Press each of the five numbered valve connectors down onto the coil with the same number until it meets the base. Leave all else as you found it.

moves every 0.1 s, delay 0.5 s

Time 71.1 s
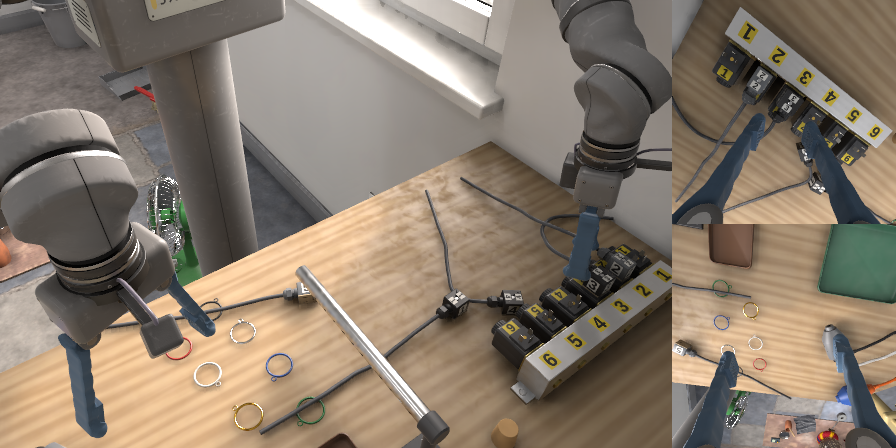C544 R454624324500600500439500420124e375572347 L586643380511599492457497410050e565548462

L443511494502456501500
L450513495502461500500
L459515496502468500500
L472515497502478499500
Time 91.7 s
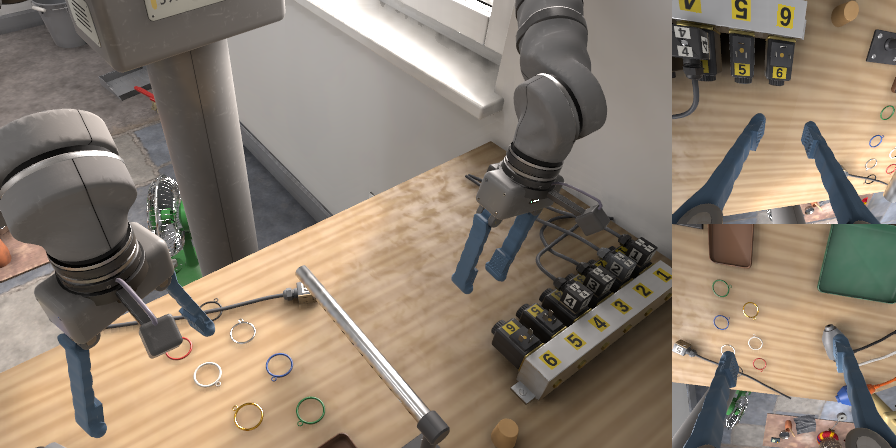C544 R454624324500600500439500420124e375572347 L545645373479597489423477440049e563553459

L424510513518461515500
L431512511517465513500
L442513509515471511500
L459514507511480508500
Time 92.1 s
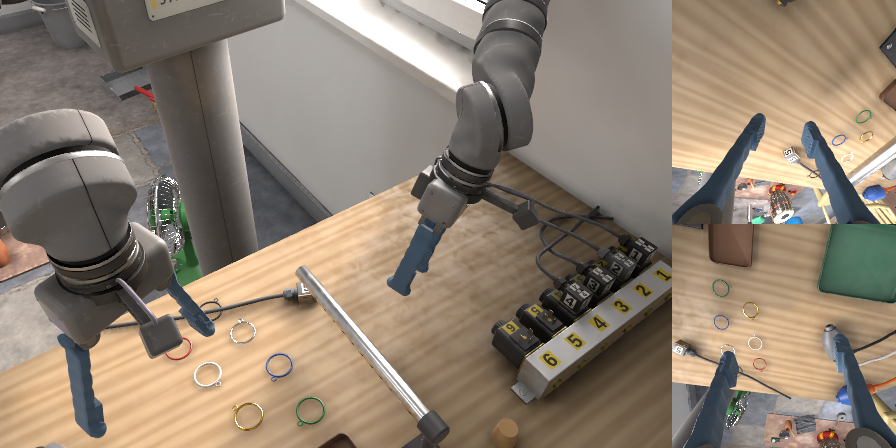C544 R454624324500600500439500420124e375572347 L524647376469595490455477414049e563555458

L476513504507488505500
L489510502503494503500
hold
hold
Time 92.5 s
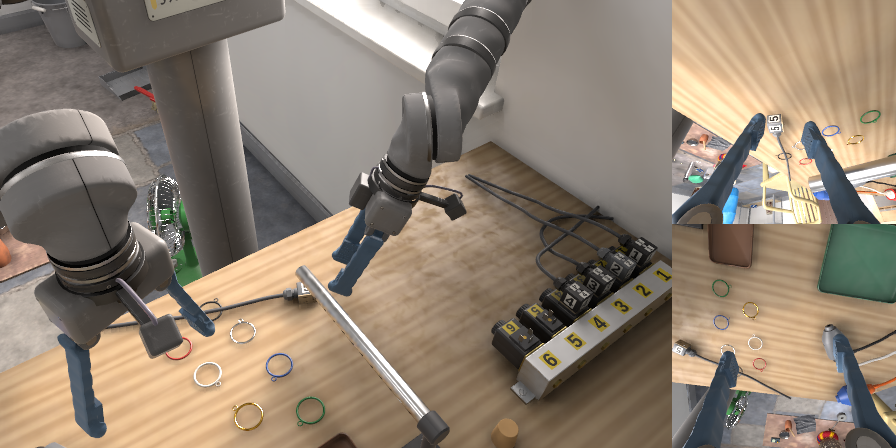C544 R454624324500600500439500420124e375572347 L498651380458590492502492400049e560561454

hold
hold
L500506500
L500512500
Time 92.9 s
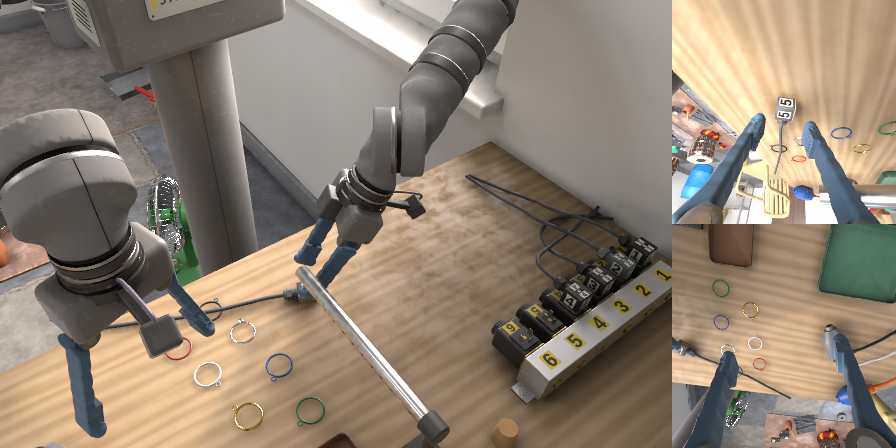C544 R454624324500600500439500420124e375572347 L491654381454589493515500401049e558564453

L500518500
L500519500
L500516500
L501512500
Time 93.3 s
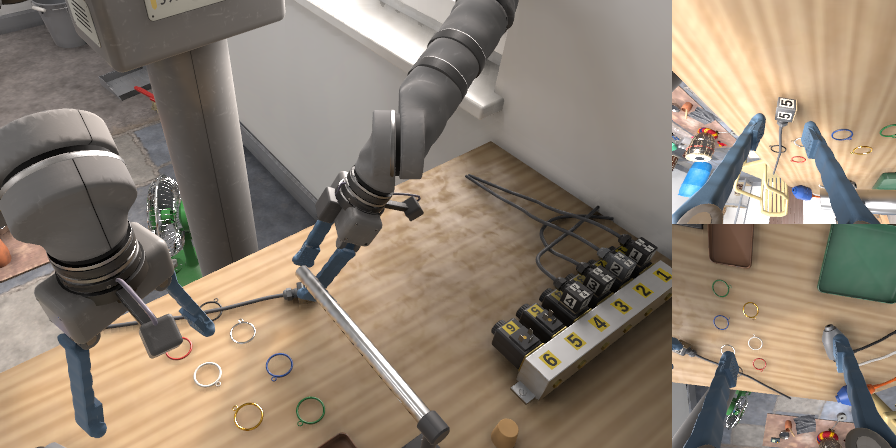C544 R454624324500600500439500420124e375572347 L490655381454588493516500401049e558565453

L501507500
hold
L500502500
L500501500500500500460
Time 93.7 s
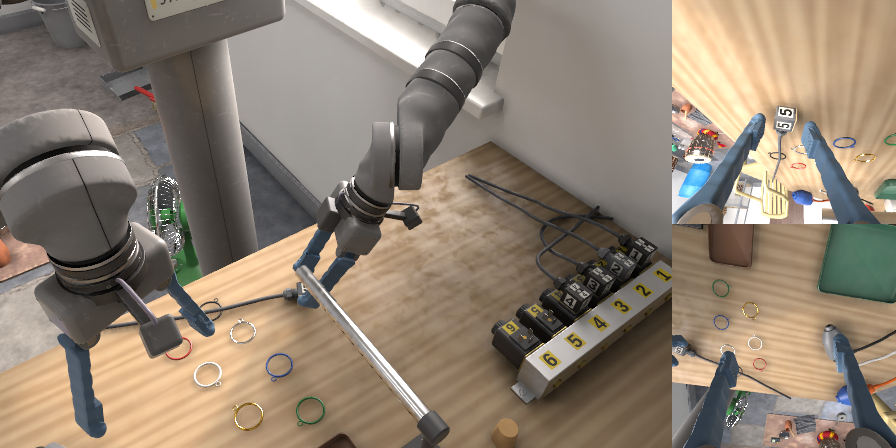C544 R454624324500600500439500420124e375572347 L490660381453588493516500401049e558567453

L500500500500500500460
L500500500500500500460
hold
L500500500500500500460
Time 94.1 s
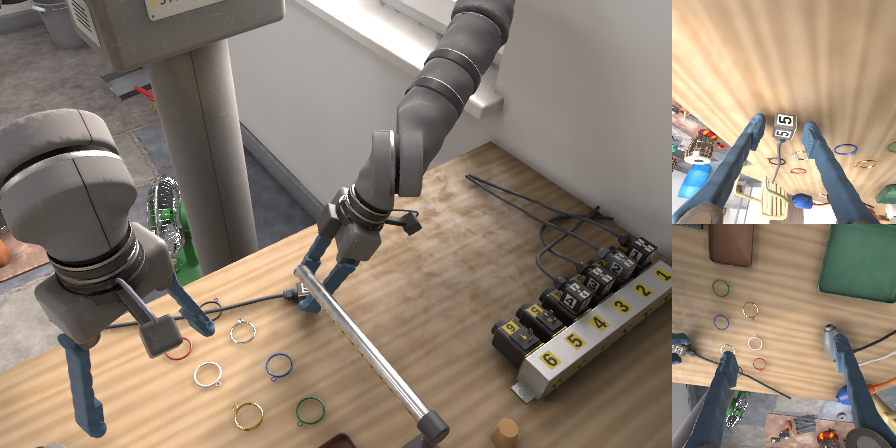C544 R454624324500600500439500420124e375572347 L490662381454588493516500401049e557569452

hold
hold
hold
hold
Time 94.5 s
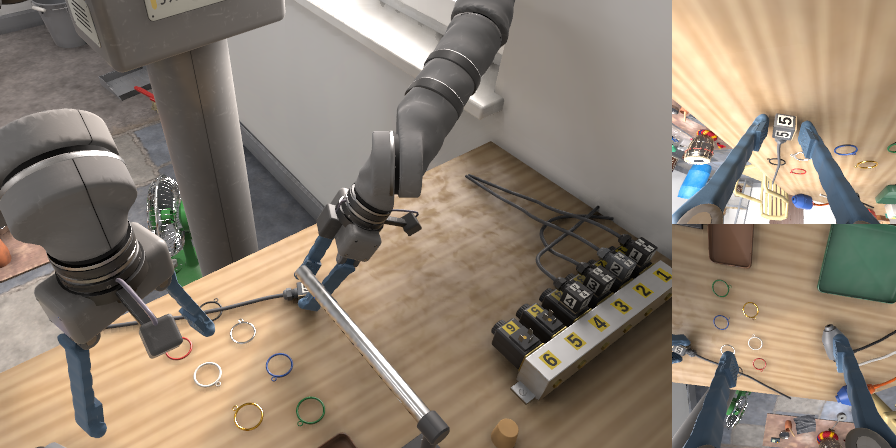C544 R454624324500600500439500420124e375572347 L490662381454588493516500401027e557569452

hold
L501495500499500502500
L502489501499500505500
L503478502498500510500
L505469503498500515500
L508462503497502518500
L513461502497504518500
L522467500498509513500
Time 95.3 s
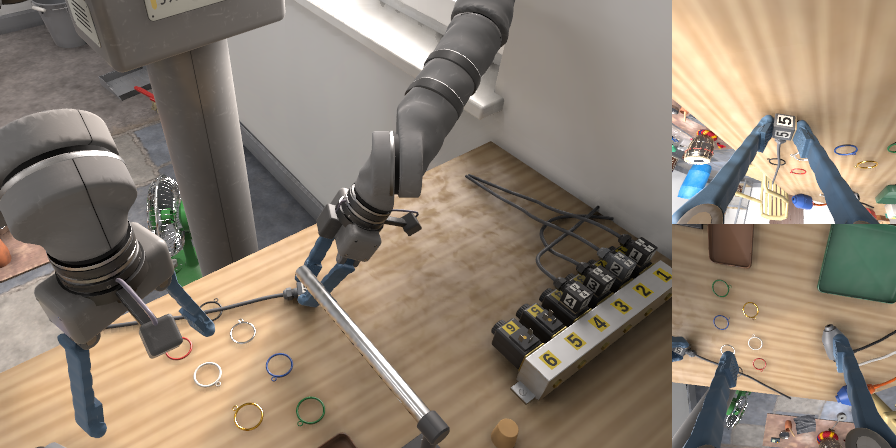C544 R454624324500600500439500420124e375572347 L490662381453588492516500401027e558569453

L532476498498515507500
L541486496499522500500
L548493495499527496500
L552497495500530494500
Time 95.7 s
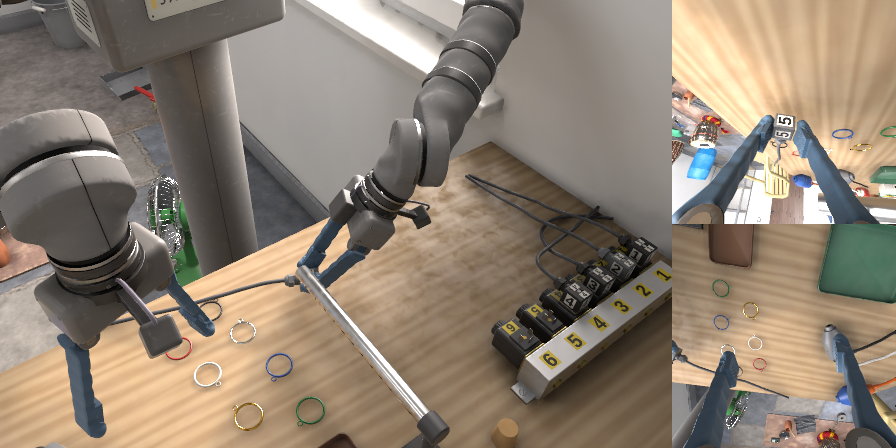C544 R454624324500600500439500420124e375572347 L492653382441580491515500401027e563571461

L553500495500531494500
L547506495500528494500
L539513494499524493500
L528525495498517491500
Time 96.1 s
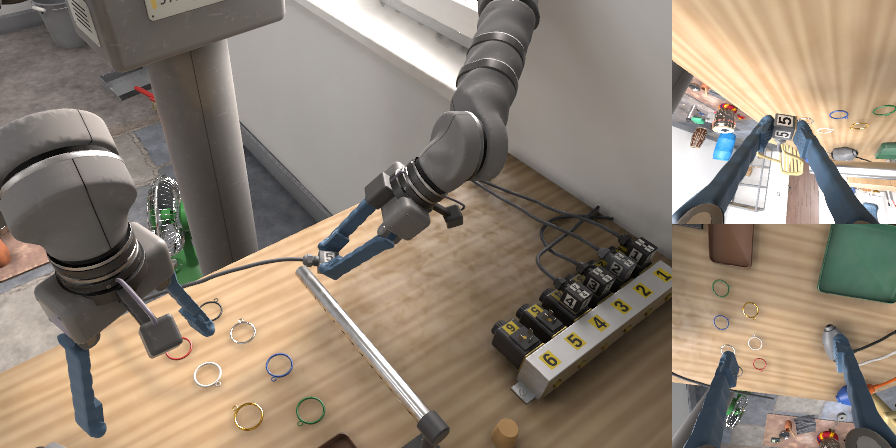C544 R454624324500600500439500420124e375572347 L502646382434575499499498400027e562570458

L518536496497511489500
L511540498496507489500
L506538498496504491500
L504529499497502494500
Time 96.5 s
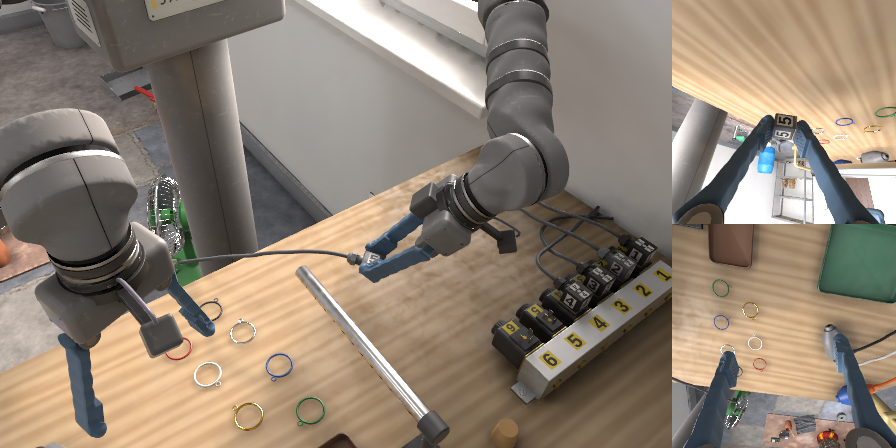C544 R454624324500600500439500420124e375572347 L516646381440578517472499404027e554567449

L502519499
L501510499
L501505500500500499510
L500502500500500499508
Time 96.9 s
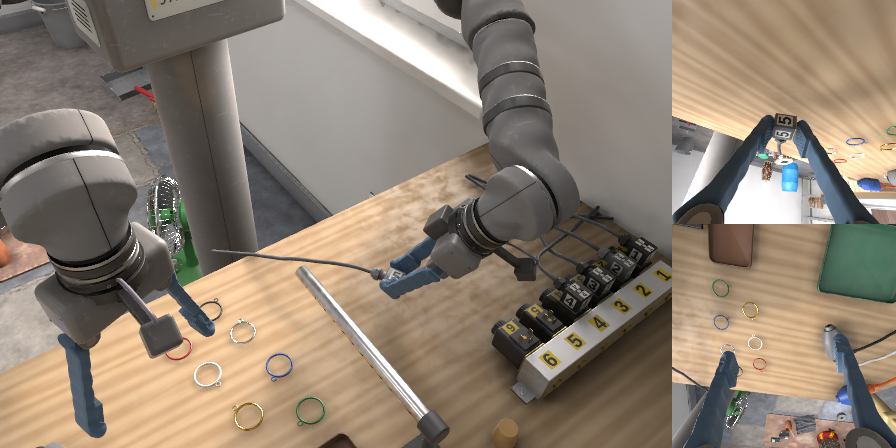C544 R454624324500600500439500420124e375572347 L523655379451584523457500410027e546570442

hold
L500500500500500500500
hold
hold
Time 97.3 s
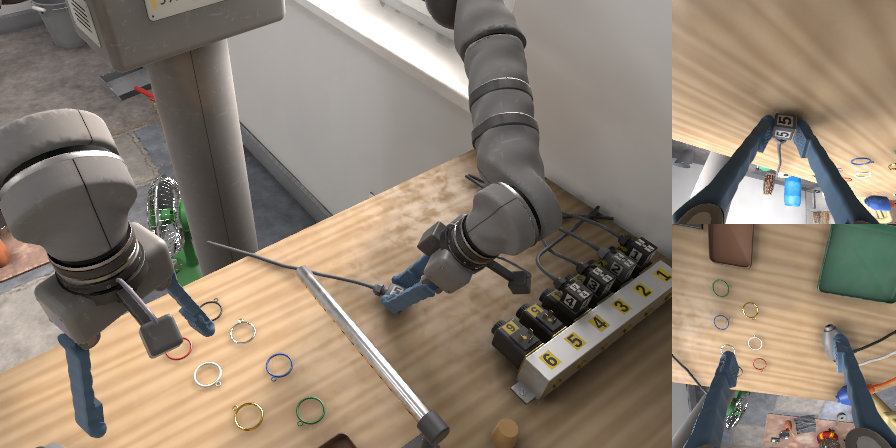C544 R454624324500600500439500420124e375572347 L524662379455587522456500410027e545573441

hold
hold
hold
L500495500
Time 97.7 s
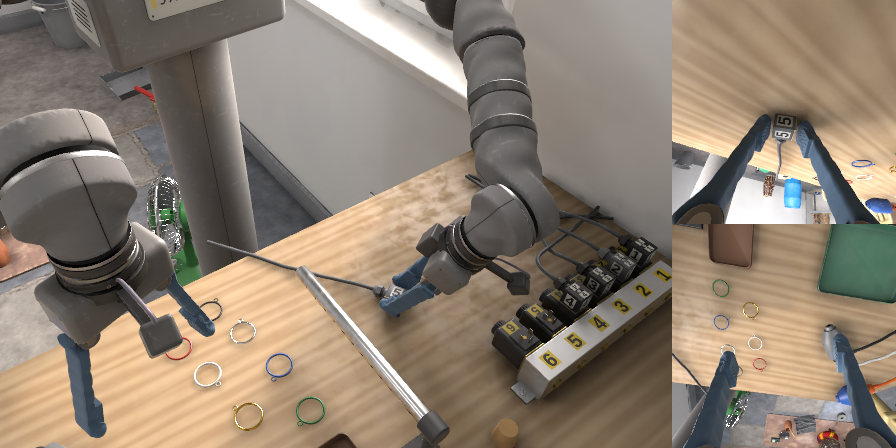C544 R454624324500600500439500420124e375572347 L524662379456587522456500410035e545573441

L500490500
L500484500
L500482500498500498500
L501486501494499493500
L502491502488498488496
L504495503481497481500
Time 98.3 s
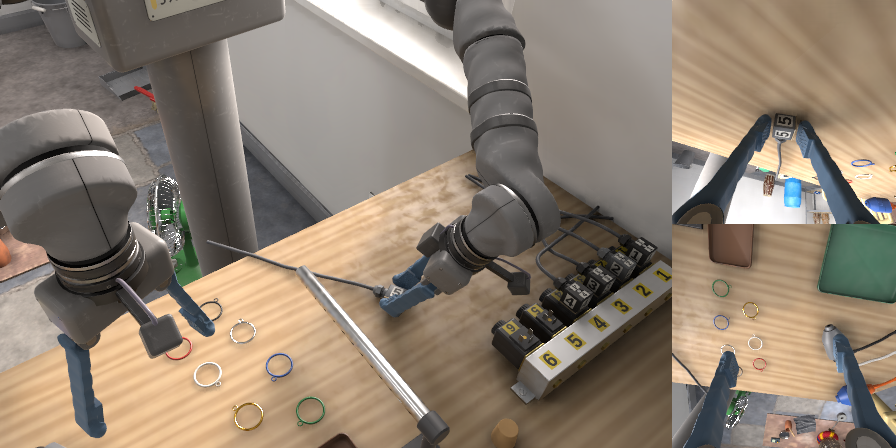C544 R454624324500600500439500420124e375572347 L524661379456587522456500410035e545573441

L503496503474496476500
L503495503470495473500
L501494504468495473500
L498494504472495477500e514468520
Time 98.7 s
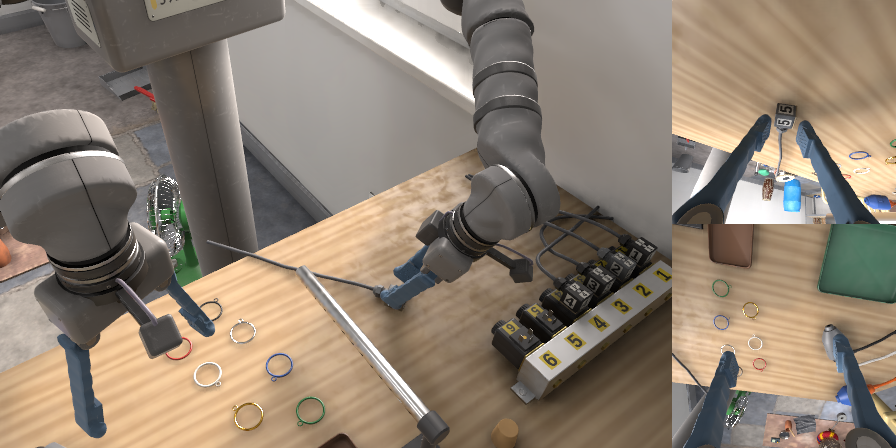C544 R454624324500600500439500420124e375572347 L524657379459589519456499410035e548569443

L496495503478497483500e507477511
L496496502486498490500e502486504
L498498501492499495500
hold
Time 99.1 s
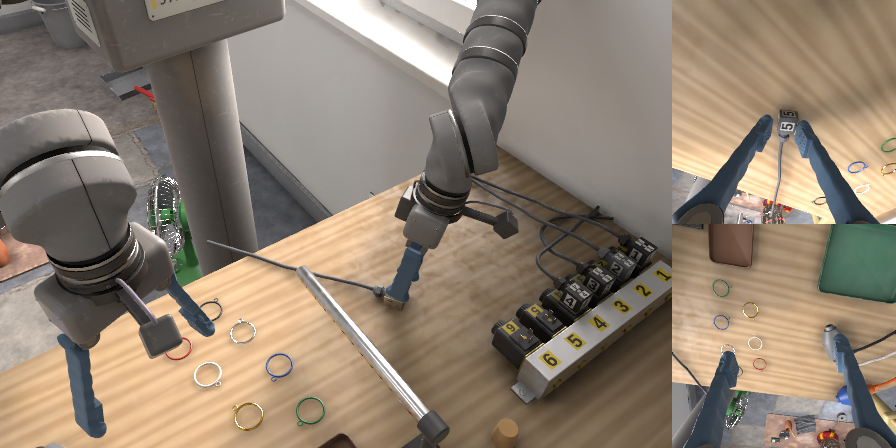C544 R454624324500600500439500420124e375572347 L527657380489599489458486410031e562556457

hold
hold
hold
L500508500
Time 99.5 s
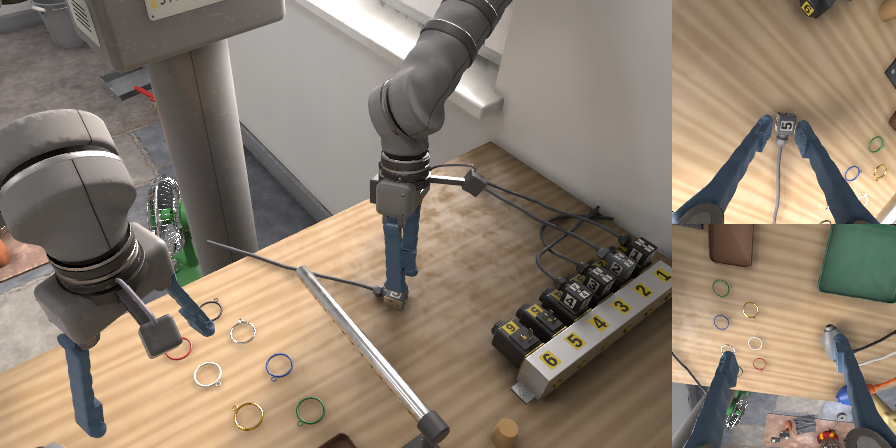C544 R454624324500600500439500420124e375572347 L526655381504595470458475413031e564550460

L500515499
L500519500
L500517499
L500511499
L499505497
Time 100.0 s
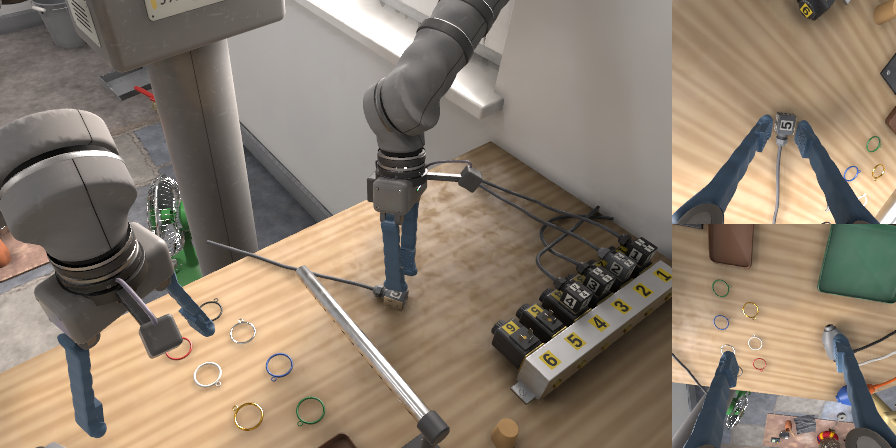C544 R454624324500600500439500420124e375572347 L526655381505595469458474413031e564550460

L497504494501500500500
L495504491500500501500
L494506490496500503500
L495507490492500504500
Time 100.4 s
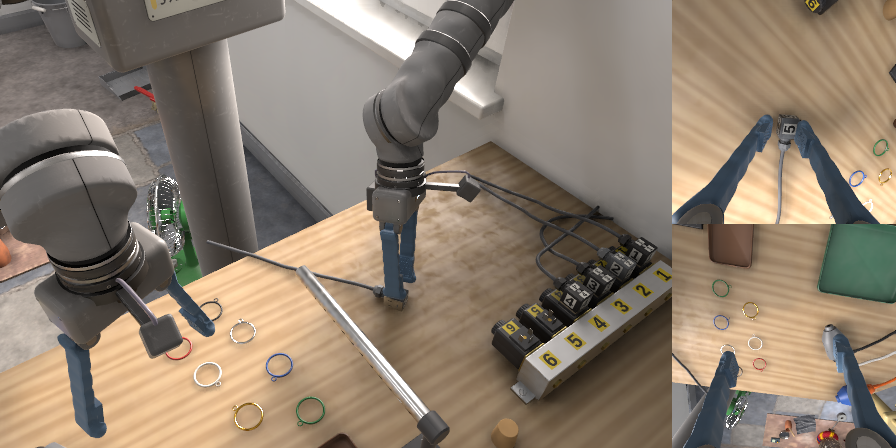C544 R454624324500600500439500420124e375572347 L526660381505595469458474413031e563554459

L496507493492500504500
hold
hold
L500503501500500500489
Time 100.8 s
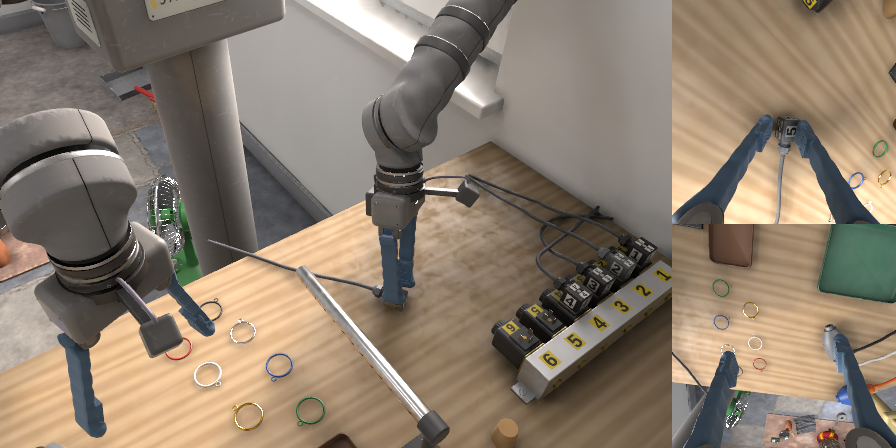C544 R454624324500600500439500420124e375572347 L525660379504595469458473413031e563555458

L500502501
hold
hold
hold
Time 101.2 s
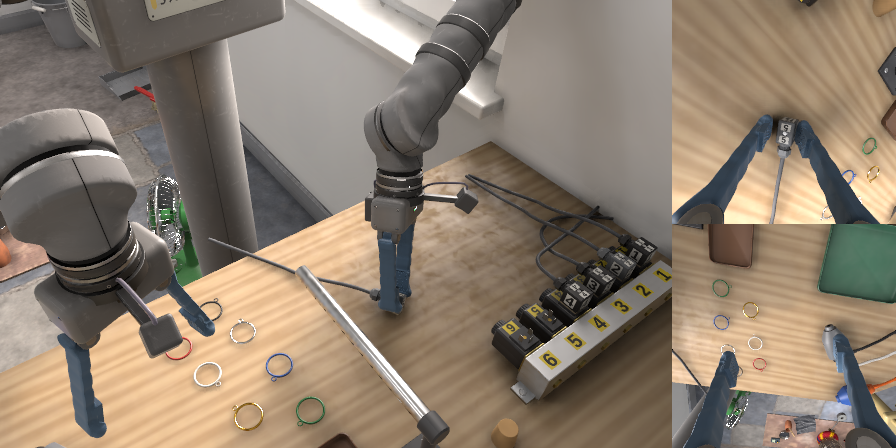C544 R454624324500600500439500420124e375572347 L524662376500592461459465416031e564559461

L500498498503500498497
L499496497507500497500e487486482
L499496496513500494496e476481469
L498498495518500491509e466481459
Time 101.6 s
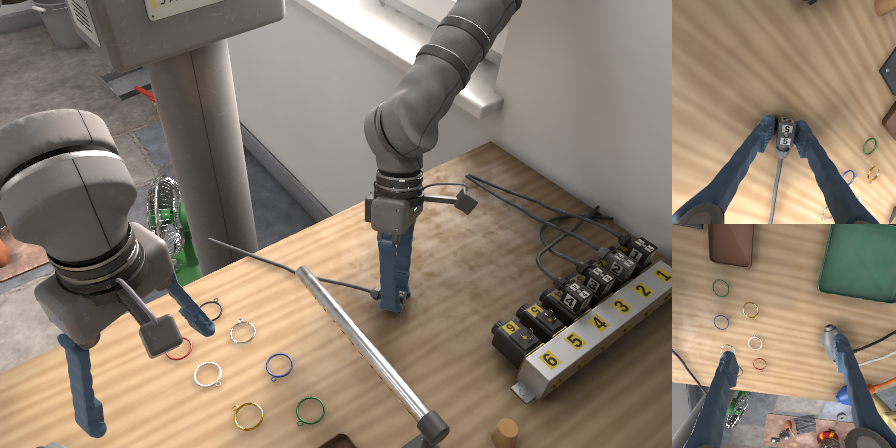C544 R454624324500600500439500420124e375572347 L524662377501592462459465416021e564559460

L498503496522499489500
L497505495523499488500
L497505497518500491500
hold
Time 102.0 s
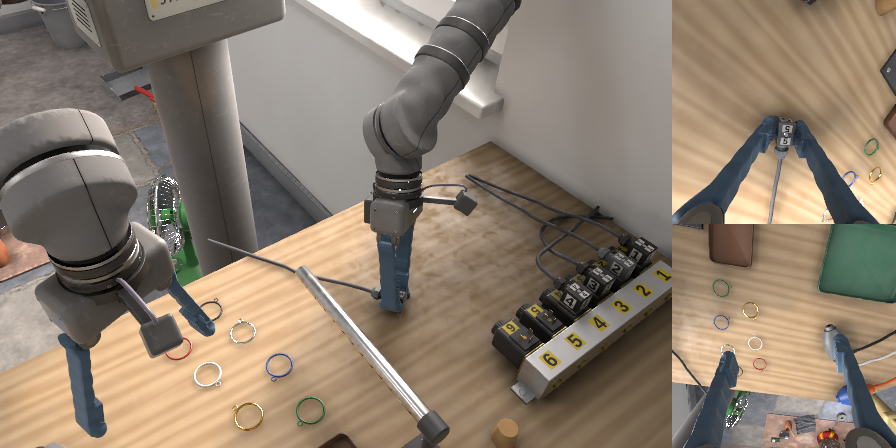C544 R454624324500600500439500420124e375572347 L524662376502594465458469414021e561556456

L499501500504500498500
L499500500501500499490
hold
L499500500500500500500
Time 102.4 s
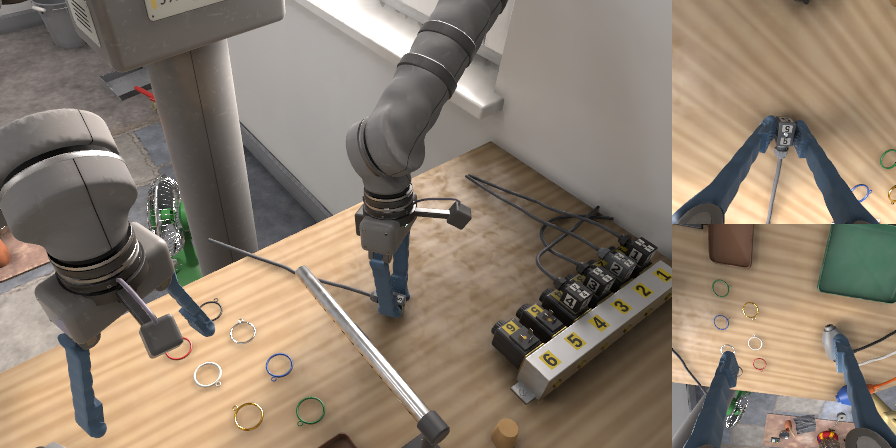C544 R454624324500600500439500420124e375572347 L523663374513598487457493410021e549553443

hold
hold
hold
hold
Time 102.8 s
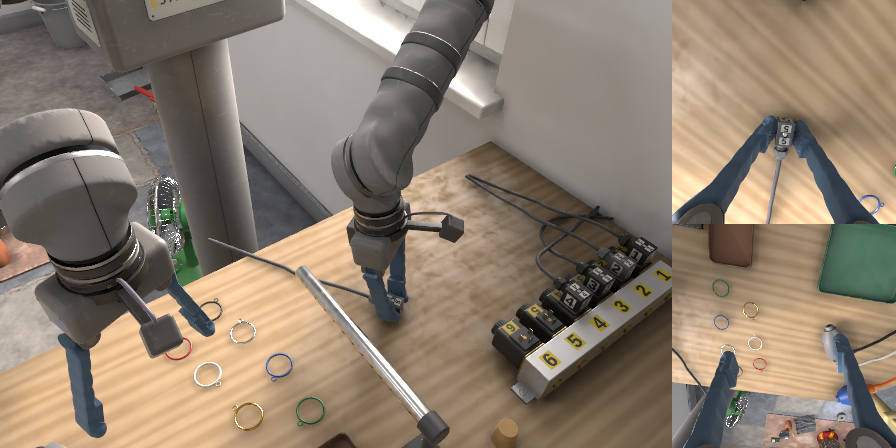C544 R454624324500600500439500420124e375572347 L523663374516598493456500410021e546553441

hold
L501496500
L501490500
L505478499500501500500
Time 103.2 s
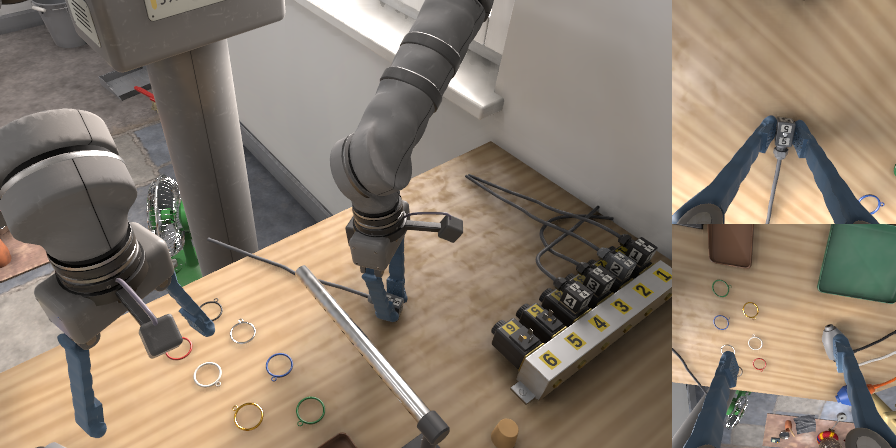C544 R454624324500600500439500420124e375572347 L523663374516598493456500410020e546553440

L510467497500503501500
L523459494500507501500
L536456492500511502500
L549462490500515502500
L558470488499517502500
L562479486498518502500
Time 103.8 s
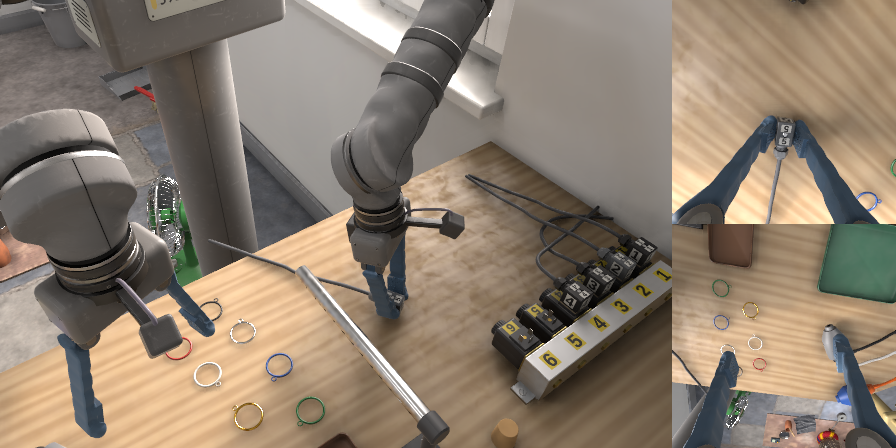C544 R454624324500600500439500420124e375572347 L523660374516598492456500410020e547550442

L565486486498519502500
L565490486498519502500
L565493486497519501500
L562496486497518501500
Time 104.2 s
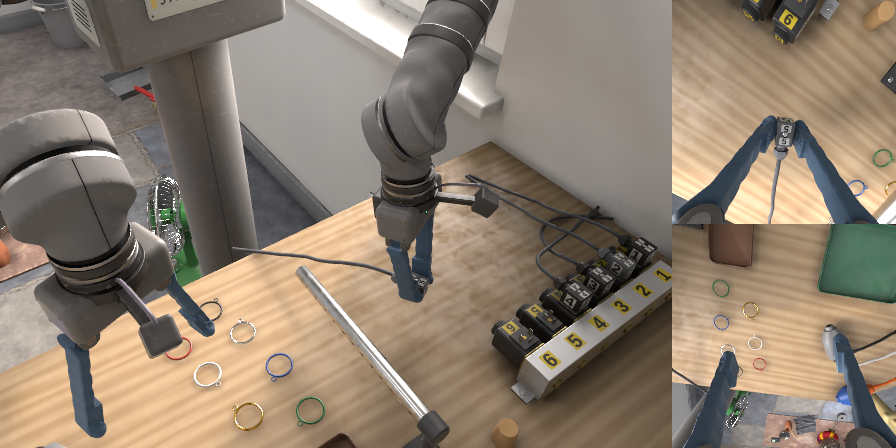C544 R454624324500600500439500420124e375572347 L534647372513599491446499416020e553544448

L558501486497517500500
L547507486498513500500
L534513488498510500500
L521514490
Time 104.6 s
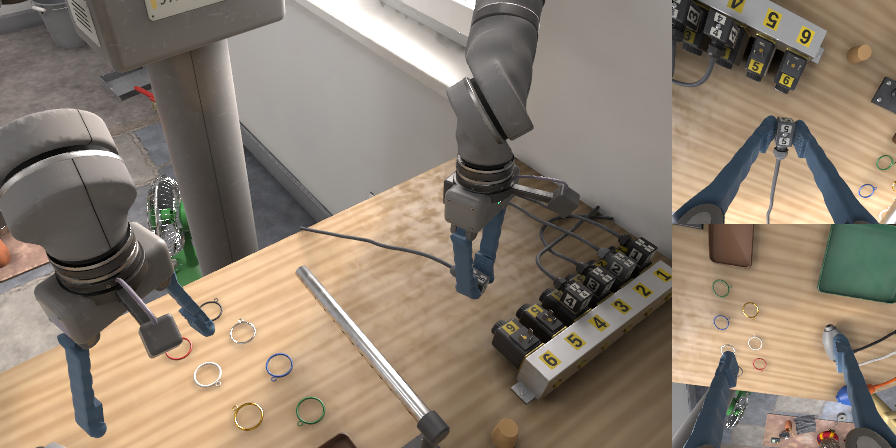C544 R454624324500600500439500420124e375572347 L552643368509599487432497427020e557545452

L512512493
hold
hold
hold
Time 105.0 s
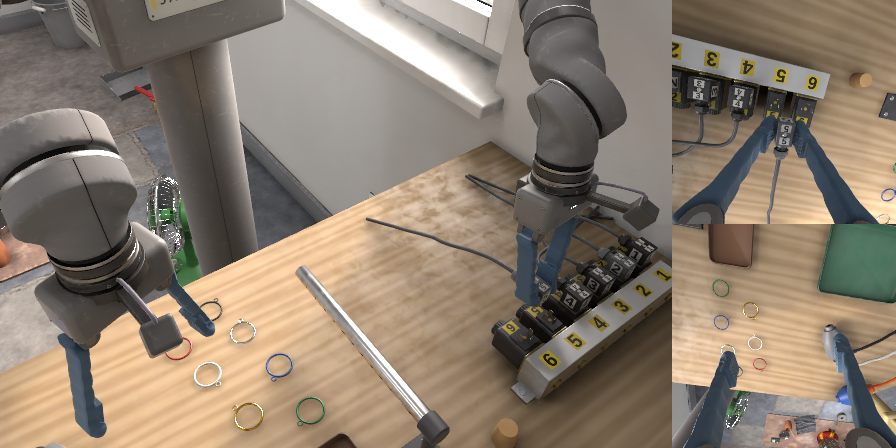C544 R454624324500600500439500420124e375572347 L571643363504599484419494441020e558553452

L500501500
hold
hold
L499502500
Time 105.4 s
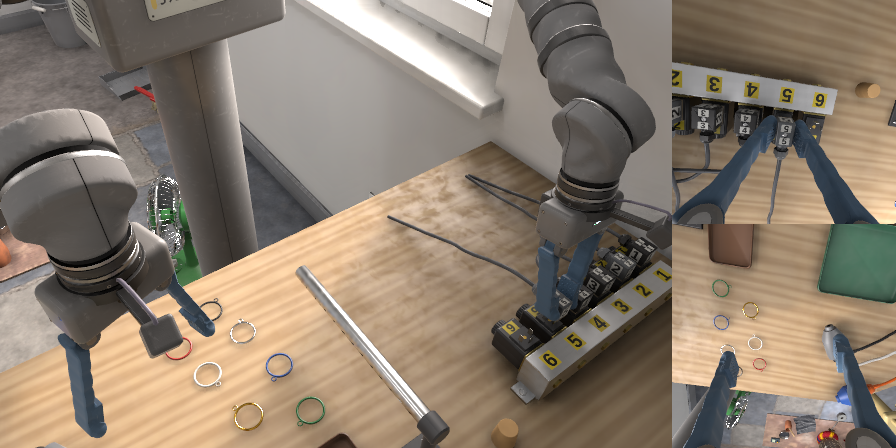C544 R454624324500600500439500420124e375572347 L575646361504598482417493444020e557556451

L499504500
L499506500
L500508500
L500510500
L500512500
L500516500
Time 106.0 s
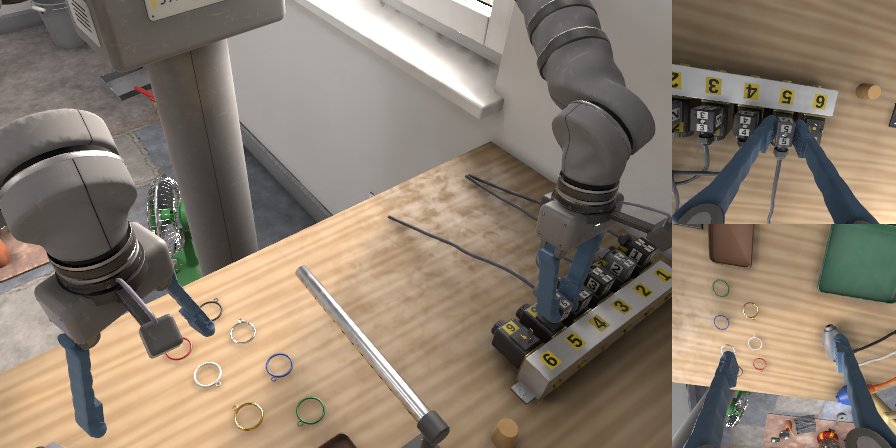C544 R454624324500600500439500420124e375572347 L575647361504598482417493444020e557557450

L500519500
L500520500
L500519500
L500513500
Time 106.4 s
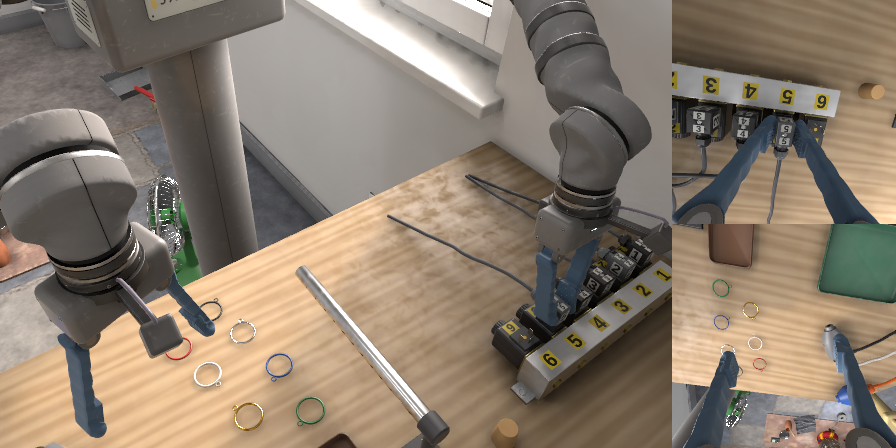C544 R454624325500600500439500420124e375572347 L575648361504598482417493444020e556558450

L500509500
L500503500
L500499500
L500498500
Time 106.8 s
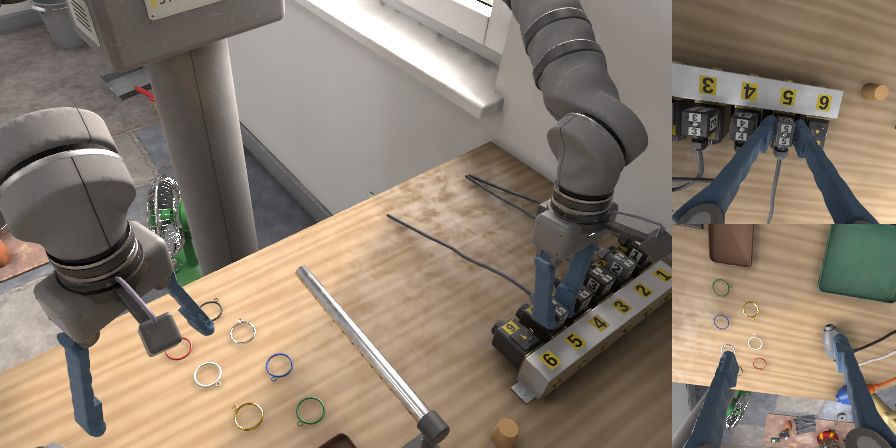C544 R454624325500600500439500420124e375572347 L575651361504598482417493444020e556560450

hold
hold
hold
L500498500501500500510
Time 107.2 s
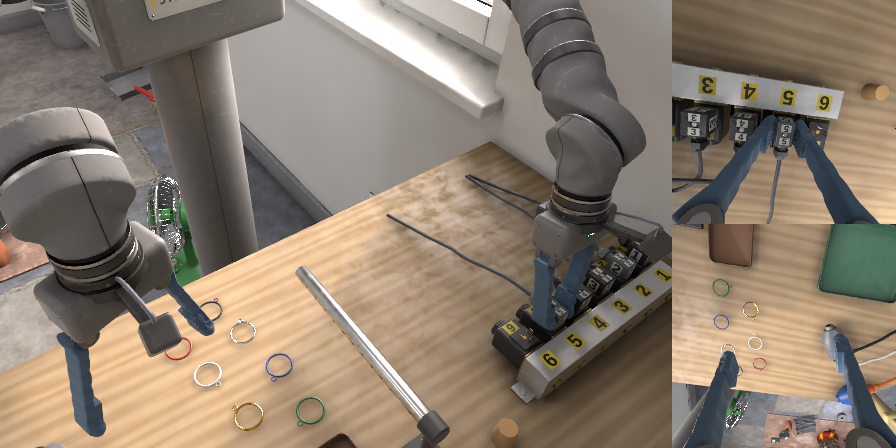C544 R454624325500600500439500420124e375572347 L575651361504598482417493444020e556559450

L500498500501500500507
hold
L500498500500500500500
hold
hold
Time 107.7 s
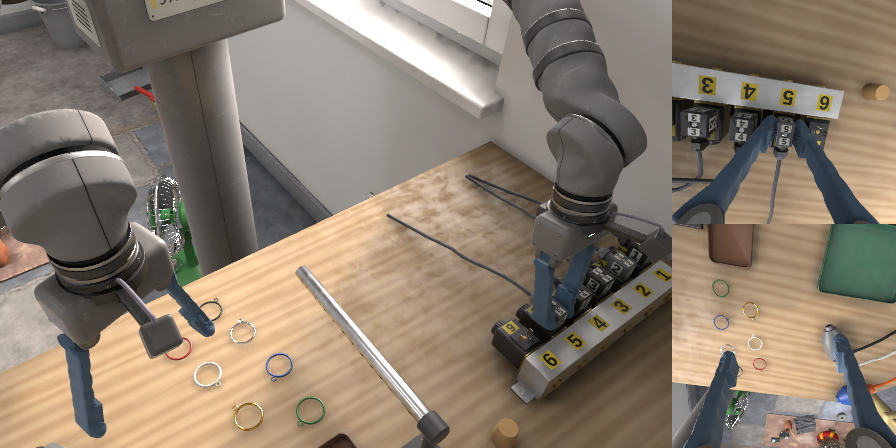C544 R454624324500600500439500420124e375572347 L575651361504598482417493444020e556559450

hold
hold
hold
hold
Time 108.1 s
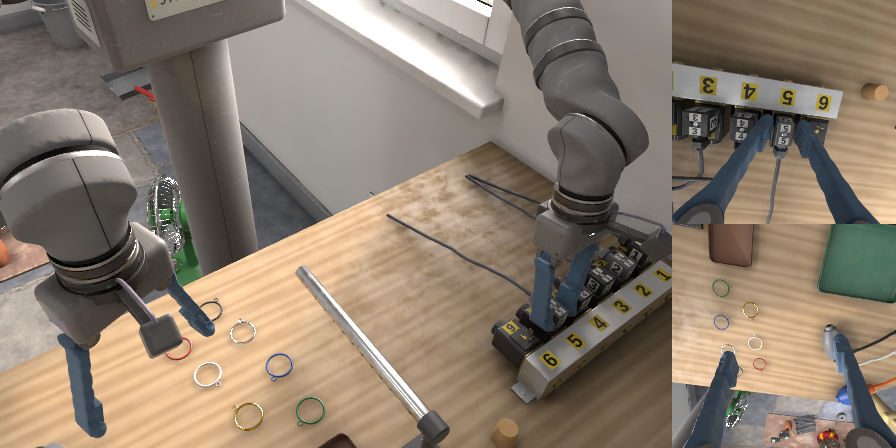C544 R454624324500600500439500420124e375572347 L575650361504598483417494444028e556559450

L500495500
L500489500
L500479500
L499471501
L495468504
L490469509
L482470515
L476473521500500500540
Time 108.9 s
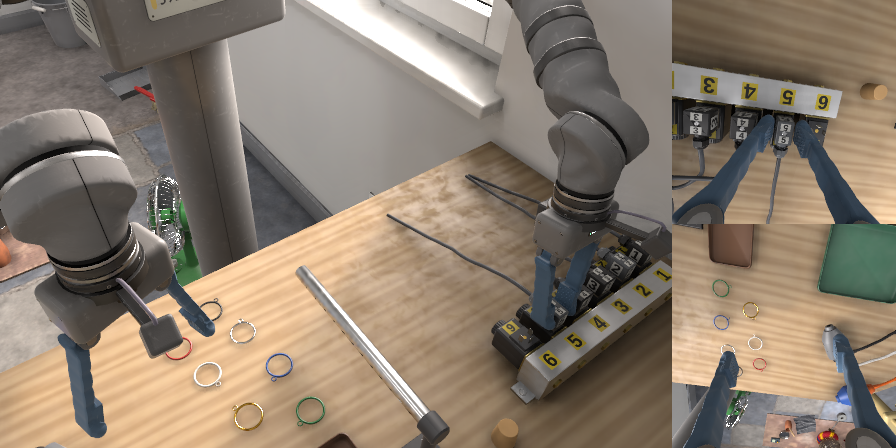C544 R454624324500600500439500420124e375572347 L575648361504598482417494444027e556557450

L476478521500500500540
L480484518501500500540
L487490511501500501540
L493495506501500501540
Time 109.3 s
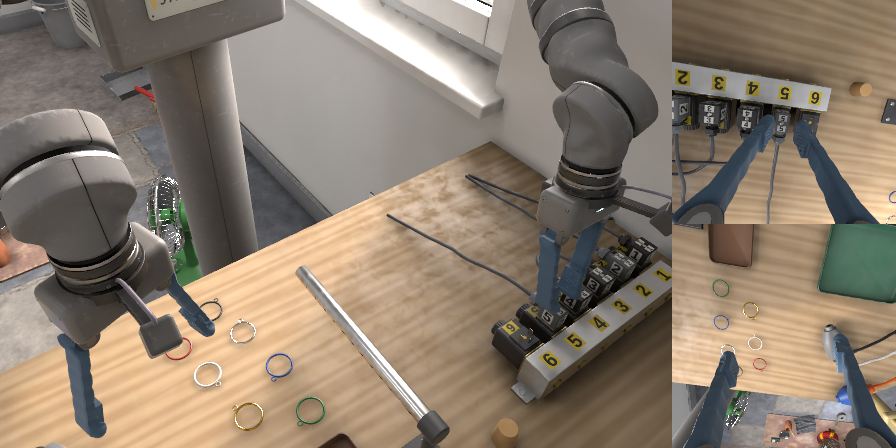C544 R454624324500600500439500420124e375572347 L574640362504598482417494444027e558552452

L497498502500500501531
hold
hold
L500500500
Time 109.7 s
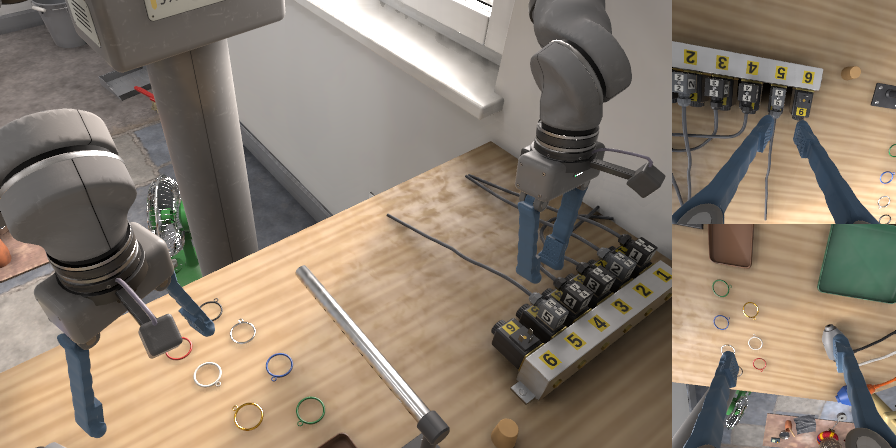C544 R454624324500600500439500420124e375572347 L567633368505598482417494444034e562543459

hold
hold
hold
hold
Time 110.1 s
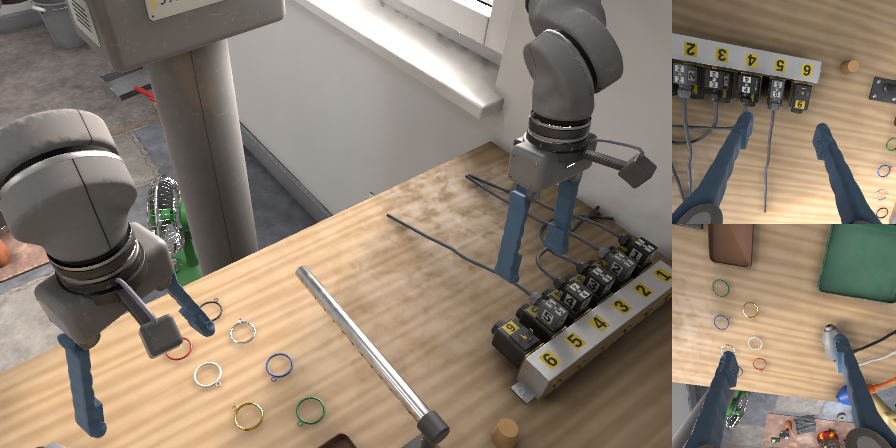C544 R454624324500600500439500420124e375572347 L565631369504598482417493444090e563542460

hold
hold
hold
hold
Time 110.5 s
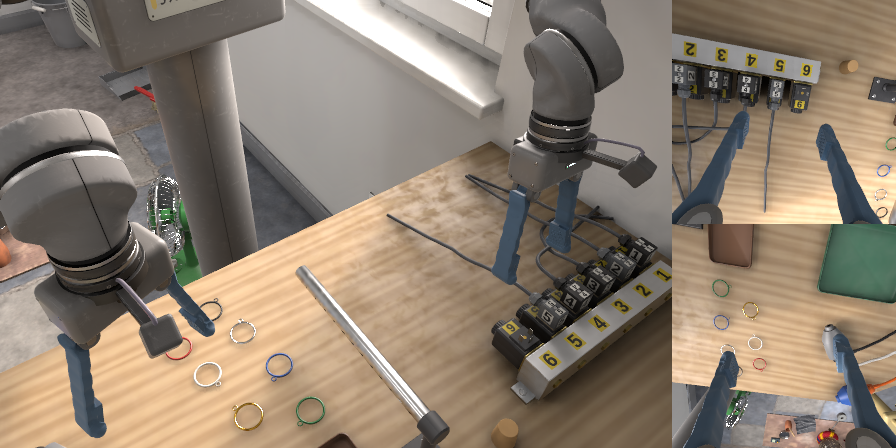C544 R454624324500600500439500420124e375572347 L565631369504598482417493444090e563542460

hold
hold
hold
hold
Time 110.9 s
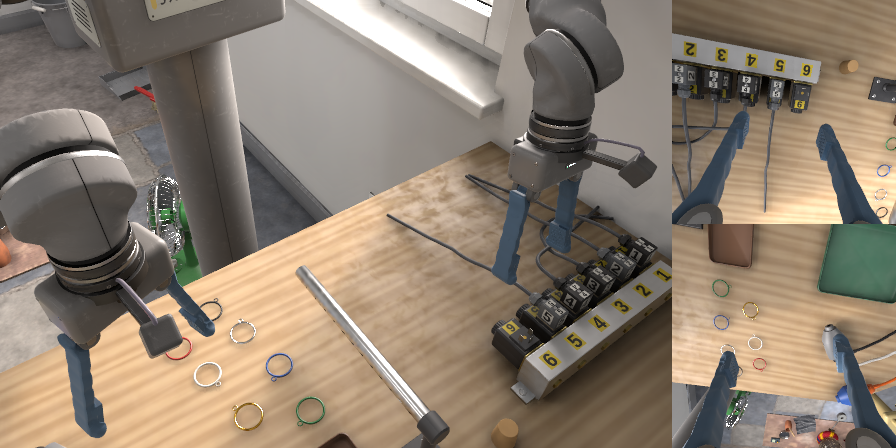C544 R454624324500600500439500420124e375572347 L565631369504598482417493444090e563542460

done
